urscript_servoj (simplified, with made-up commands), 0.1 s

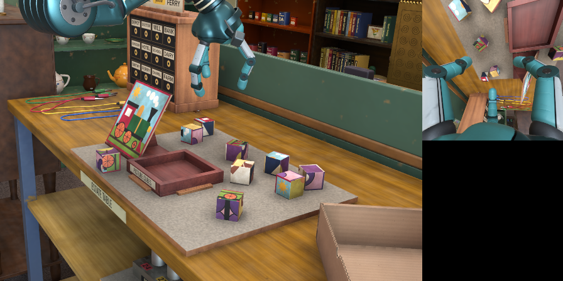R joints -36 18 95 -26 -80 -123, 485 253 190, 7 20 -98, -94 34 0, 86, tips 0 -51 153, 44 25 152, -44 25 152. Torso joints 813. Base. Camera 241 -718 406, 23 92 -33, 97 -22 4
servoj([-0.6221, 0.3222, 1.6510, -0.4578, -1.4023, -2.1543])
rq_move(107)
set_thumb([0.000, -0.051, 0.153])
set_index([0.044, 0.025, 0.152])
set_middle([-0.044, 0.025, 0.152])
set_torso([0.813])
set_base([0.000, 0.000, 0.0000])

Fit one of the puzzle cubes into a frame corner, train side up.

servoj([-0.7200, 0.3575, 1.5891, -0.4931, -1.3076, -2.2235])
set_thumb([0.000, -0.051, 0.152])
set_base([0.000, 0.000, -0.0001])
